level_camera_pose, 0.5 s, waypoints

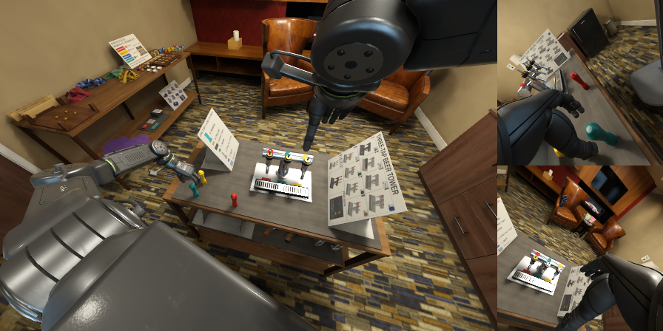R 129 204 259, 0 100 0, 49 0 87, 81, tips 13 -10 103, 18 89 104, 3 90 105, -11 90 102, -24 88 86. L -271 640 433, 0 100 0, -99 0 13, 50, tips 13 -8 104, 20 -70 106, 5 -70 105, -9 -33 56, -18 -32 50. Base. Camera 774, 0 77 64, 100 0 0
R532551315500600500549500587081t500500500i500500500m500500500r500500500l500500500 L432660358500600500401500513050t500500500i500500500m500500500r500500500l500500500 B500500500

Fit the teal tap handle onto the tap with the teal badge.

L433669358500600500401500513050
